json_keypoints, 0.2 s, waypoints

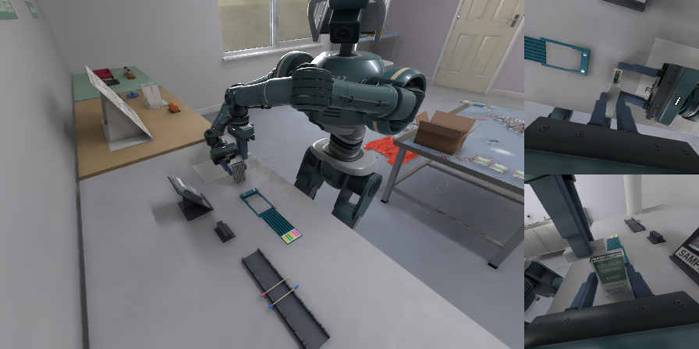R 399 -127 61, -1 97 -26, 100 1 0, 51. L 375 -114 122, 1 2 -100, 1 -100 -2, 17. Base. Camera 718 544 558, -44 -68 -58, -83 56 -4
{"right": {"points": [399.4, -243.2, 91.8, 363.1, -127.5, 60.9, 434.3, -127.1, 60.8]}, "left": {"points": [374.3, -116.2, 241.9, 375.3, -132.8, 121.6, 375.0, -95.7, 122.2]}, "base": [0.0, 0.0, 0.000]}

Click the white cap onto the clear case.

{"right": {"points": [399.2, -242.9, 90.1, 364.1, -127.5, 58.1, 432.9, -127.1, 57.9]}, "left": {"points": [379.9, -116.3, 240.9, 380.7, -130.2, 120.7, 380.4, -98.5, 121.2]}, "base": [0.0, -0.1, 0.000]}
